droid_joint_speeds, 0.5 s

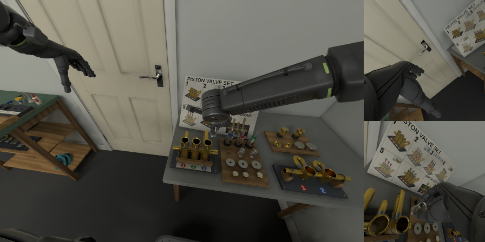R joints 127 15 -127 112 80 -71 120, 502 -62 188, 0 0 -100, 89 -45 0, 17, tips 13 23 104, 20 53 105, 6 53 105, -8 34 48, -18 35 43. L joints 168 75 -136 110 97 -81 30, 446 369 386, 0 0 -100, -100 0 0, 81, tips 13 10 103, 18 -89 104, 3 -90 105, -11 -90 102, -24 -88 86. Torso joints 696. Base. Camera 135 14 560, 72 11 -68, 15 -99 0

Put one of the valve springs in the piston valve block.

[-0.04, -0.26, 0.21, -0.09, -0.05, 0.20, -0.34, 0.98, 0.000, 0.000, 0.000, 0.000, 0.000, 0.000, 0.000, 0.000, 0.000, 0.000, 0.002, -0.002, 0.000, 0.000, 0.000, 0.00, -0.01, 0.00, 0.00, 0.00, 0.00, 0.00, 0.00, 0.000, 0.000, 0.000, 0.000, 0.000, 0.000, 0.000, 0.000, 0.000, 0.000, 0.000, 0.000, 0.000, 0.000, 0.000, -0.001, 0.000, 0.000, 0.000]
